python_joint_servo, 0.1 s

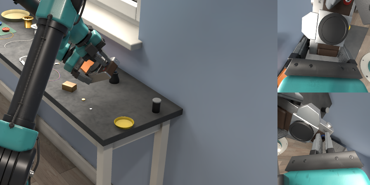R joints -32 40 112 -75 64 39, 624 -36 226, 46 -51 -72, 54 -49 69, 12. L joints -4 42 98 78 37 -162, 648 34 147, 36 -82 -45, -88 -14 -46, 83. Camera -548 -959 945, 73 48 -49, 58 -81 7
right.servo_j([-0.565, 0.703, 1.963, -1.308, 1.109, 0.688])
right.gripper.move(0.012)
left.servo_j([-0.079, 0.741, 1.711, 1.353, 0.642, -2.822])
left.gripper.move(0.083)

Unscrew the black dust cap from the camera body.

right.servo_j([-0.566, 0.705, 1.959, -1.303, 1.115, 1.139])
left.servo_j([-0.076, 0.741, 1.711, 1.359, 0.649, -2.825])
left.gripper.move(0.071)
